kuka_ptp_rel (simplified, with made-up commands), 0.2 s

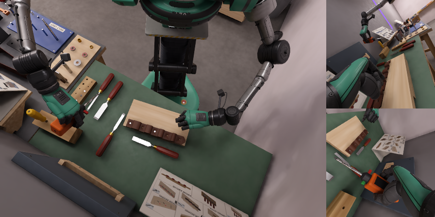R joints 109 84 -106 107 97 -52 -51, 494 -362 1081, 33 -27 -90, 46 88 -10, 37, tips 16 20 124, 24 72 126, 7 72 126, -10 42 56, -22 42 51. L joints 33 42 -48 94 112 -52 -74, 431 33 929, 3 -50 -86, -6 86 -50, 0, tips 21 -44 81, 18 -48 125, 6 -44 74, -10 -40 66, -22 -39 60. Torso joints 341. Base. Camera 663 -55 1732, -33 2 -94, -5 100 4

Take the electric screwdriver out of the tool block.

R: PTP_REL {A1 -0.49, A2 4.39, A3 -0.12, A4 5.40, A5 -11.61, A6 3.95, A7 5.12}
R: GRIP(21.7)
